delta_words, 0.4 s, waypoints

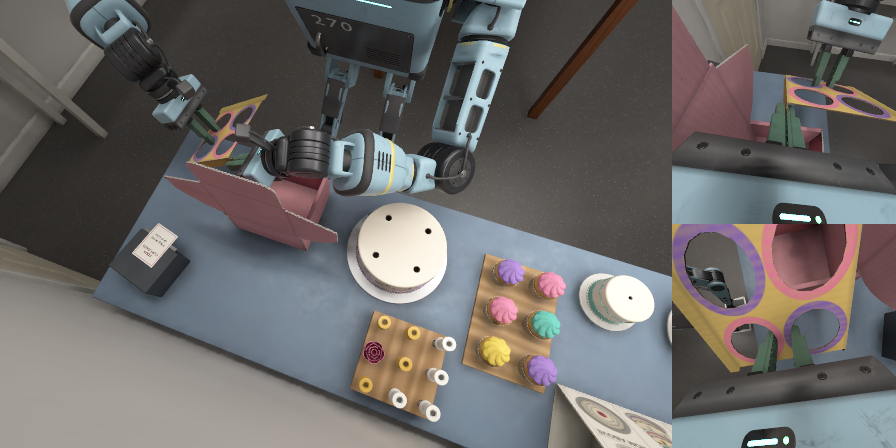R -300 649 454, 41 88 -23, -33 -9 -94, 20. L -223 595 346, -81 54 24, 35 12 93, 1. Base. Camera 819, -2 94 34, 100 2 0

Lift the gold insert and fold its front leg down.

R right 2 up 1 near 1 tipaway 0 close 5 L away 7 tipaway 15 ccw 10 tipright 4 close 1 B500500500
